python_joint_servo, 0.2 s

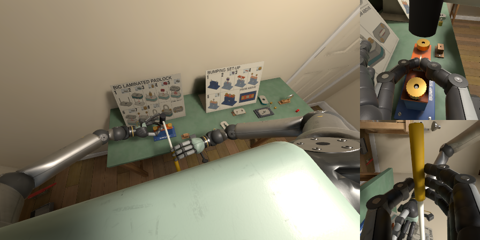R joints 33 62 -89 113 -10 43 21, 276 -43 1025, -13 99 -1, -10 0 99, 12, tips 0 -16 145, 23 14 146, 0 13 147, -23 13 146. L joints 43 43 -81 89 -19 28 125, 482 -3 955, 7 -95 -31, -100 -6 -4, 0, tips 0 7 144, 23 -79 145, 0 -6 146, -23 -82 143. Torso joints 888. Base. Head -16 58. Camera 120 -20 1600, 50 -15 -85, -28 -96 0
right.servo_j([0.569, 1.091, -1.550, 1.969, -0.171, 0.747, 0.369])
right.gripper.move(0.012)
right.move_thumb(0.000, -0.016, 0.145)
right.move_index(0.023, 0.014, 0.146)
right.move_middle(0.000, 0.013, 0.147)
right.move_ring(-0.023, 0.013, 0.146)
left.servo_j([0.745, 0.755, -1.414, 1.557, -0.335, 0.484, 2.177])
left.gripper.move(0.000)
left.move_thumb(0.000, 0.007, 0.144)
left.move_index(0.023, -0.079, 0.145)
left.move_middle(0.000, -0.006, 0.146)
left.move_ring(-0.023, -0.082, 0.143)
torso.move(0.888)
base.move(0.000, 0.000, 0.000)
head.move(-0.286, 1.021)

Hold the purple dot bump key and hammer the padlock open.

right.servo_j([0.570, 1.091, -1.550, 1.970, -0.171, 0.746, 0.364])
right.gripper.move(0.000)
right.move_thumb(0.000, 0.006, 0.134)
right.move_index(0.023, 0.002, 0.141)
right.move_middle(0.000, 0.000, 0.141)
right.move_ring(-0.023, 0.003, 0.143)
left.servo_j([0.745, 0.757, -1.414, 1.558, -0.336, 0.485, 2.177])
left.move_thumb(0.000, -0.012, 0.133)
left.move_index(0.023, -0.078, 0.145)
left.move_middle(0.000, 0.024, 0.127)
left.move_ring(-0.023, -0.078, 0.145)
head.move(-0.284, 1.019)
